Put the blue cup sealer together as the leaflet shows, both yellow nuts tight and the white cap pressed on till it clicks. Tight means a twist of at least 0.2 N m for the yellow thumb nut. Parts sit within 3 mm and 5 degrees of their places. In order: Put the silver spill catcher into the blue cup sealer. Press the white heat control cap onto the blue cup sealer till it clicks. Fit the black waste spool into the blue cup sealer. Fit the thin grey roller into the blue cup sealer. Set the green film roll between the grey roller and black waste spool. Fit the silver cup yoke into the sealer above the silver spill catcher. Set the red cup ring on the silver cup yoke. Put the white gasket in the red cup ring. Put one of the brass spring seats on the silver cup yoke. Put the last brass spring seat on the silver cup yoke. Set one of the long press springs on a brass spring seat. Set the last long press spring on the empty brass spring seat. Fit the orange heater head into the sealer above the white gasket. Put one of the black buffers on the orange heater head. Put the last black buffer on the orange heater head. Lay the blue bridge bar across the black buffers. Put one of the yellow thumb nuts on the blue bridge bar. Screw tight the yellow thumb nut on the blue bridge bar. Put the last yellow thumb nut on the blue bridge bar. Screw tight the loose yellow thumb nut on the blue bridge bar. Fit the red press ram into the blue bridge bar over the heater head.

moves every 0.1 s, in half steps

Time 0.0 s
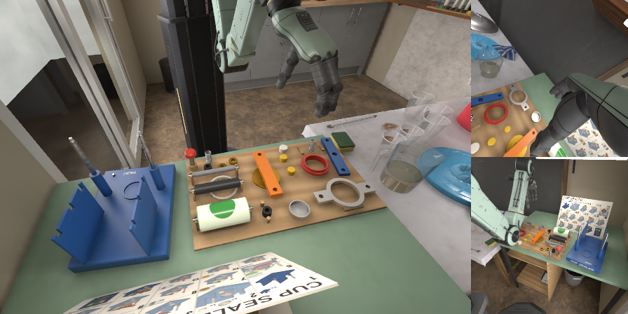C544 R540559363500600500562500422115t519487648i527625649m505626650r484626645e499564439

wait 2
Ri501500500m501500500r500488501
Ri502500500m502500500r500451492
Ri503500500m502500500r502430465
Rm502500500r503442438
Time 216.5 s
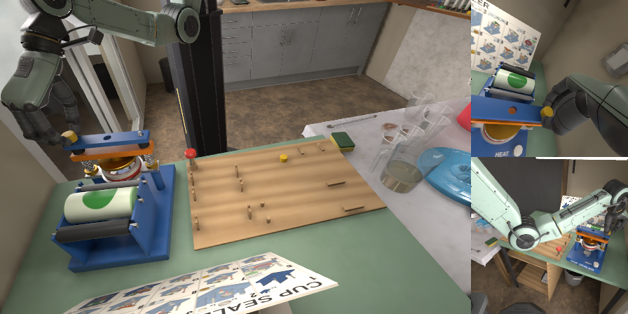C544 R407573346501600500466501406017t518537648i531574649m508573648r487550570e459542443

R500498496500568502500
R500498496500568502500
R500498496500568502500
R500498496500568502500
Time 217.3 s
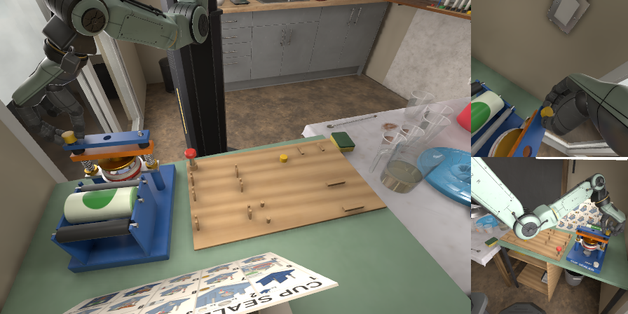C544 R408573346500600499401500485017t518537648i531574649m508573648r487551568e467539433

R496496496502580500500
R496496496502578500500
R496496496502568502500
R496496498502550502500
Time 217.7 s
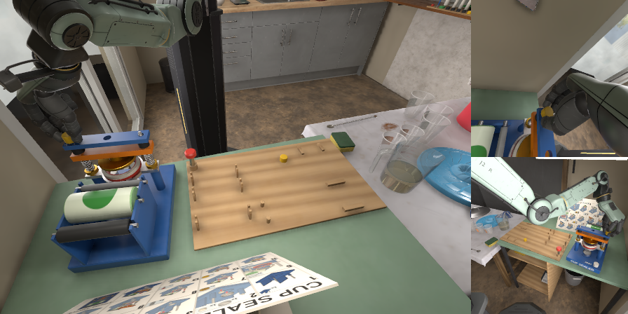C544 R408573346500600499409500541017t519537648i531574649m508573648r487552567e464529418

R496494498502526500500
hold
R496496498500502500500t505512497m499497499
hold
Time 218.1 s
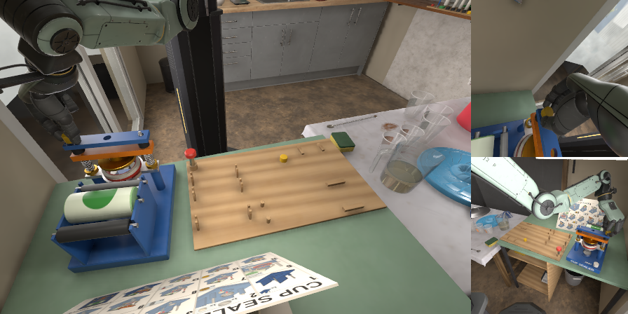C544 R408573346500600500414500551017t519537648i531574649m508573649r487552567e463526415

hold
R498500500
hold
hold
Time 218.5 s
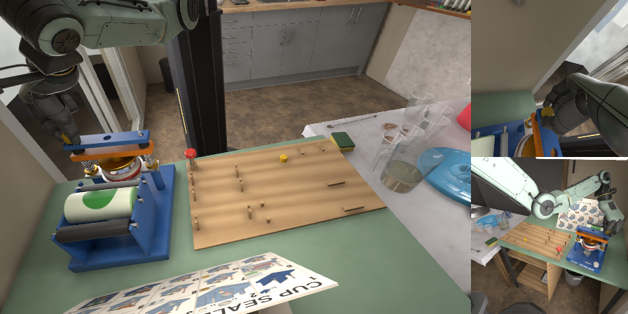C544 R408573346499600500414500551016t520538648i531574649m507573648r487552567e463526415

R498500500
R500500500
hold
hold
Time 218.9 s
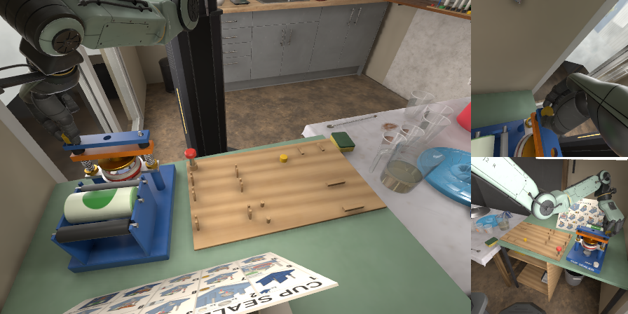C544 R408573346499600499414500551016t520538648i531574650m507573648r487552567e463526415

R498500500
R500500500
hold
hold
Rt502511497i499494498m500496498
